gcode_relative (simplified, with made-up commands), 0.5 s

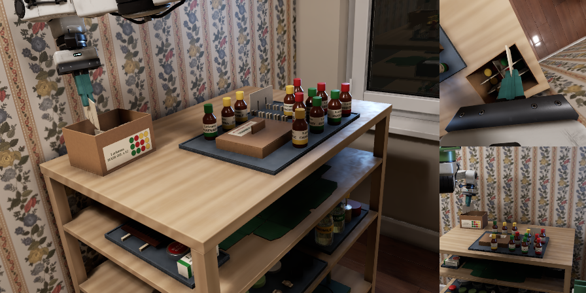R 927 169 169, -27 8 -96, 30 95 -1, 2. Base. Camera 50 644 412, 64 -67 -38, -74 -66 -8

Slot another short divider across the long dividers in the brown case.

G91 G1 X0.2 Y-0.1 Z1.9 A0.3 B1.5 C-1.2 S0.0
